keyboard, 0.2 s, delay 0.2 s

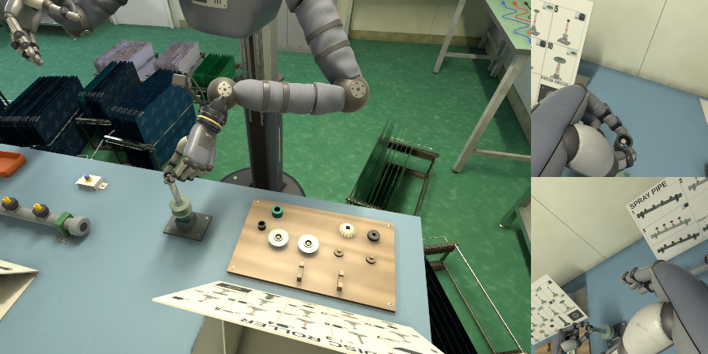R -449 241 649, 78 44 -45, -60 33 -73, 96, tips 15 -12 123, 21 106 124, 4 106 125, -13 107 122, -28 104 102. L -237 490 476, -73 66 -19, -25 0 97, 8, tips 16 -28 124, 16 -58 126, 7 -45 63, -10 -43 56, -22 -42 51. Base. Camera 676, -3 73 69, 100 4 0

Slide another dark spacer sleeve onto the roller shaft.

L> f33 x8
